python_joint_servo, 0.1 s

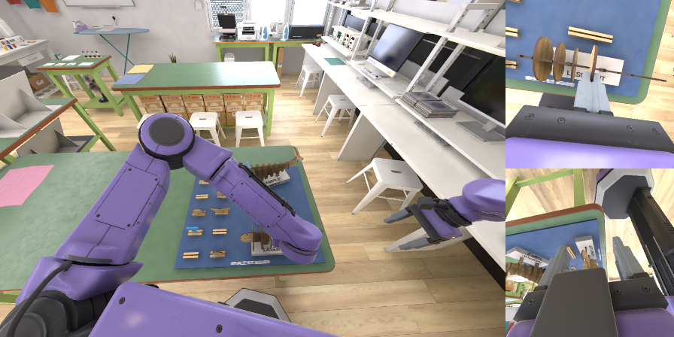R joints 160 43 -16 107 1 -66 77, 404 -381 243, -10 41 -91, -97 -24 0, 70. L joints 108 2 67 119 50 91 105, 349 -40 198, 38 9 -92, 23 -97 0, 3. Torso joints 788. Base. Camera 127 15 761, 65 13 -75, 20 -98 0
right.servo_j([2.793, 0.757, -0.272, 1.875, 0.017, -1.153, 1.344])
right.gripper.move(0.070)
left.servo_j([1.890, 0.034, 1.167, 2.069, 0.877, 1.593, 1.826])
left.gripper.move(0.003)
torso.move(0.788)
base.move(0.000, 0.000, 0.000)

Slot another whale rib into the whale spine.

left.servo_j([1.836, 0.005, 1.114, 2.044, 0.823, 1.562, 1.869])
left.gripper.move(0.000)
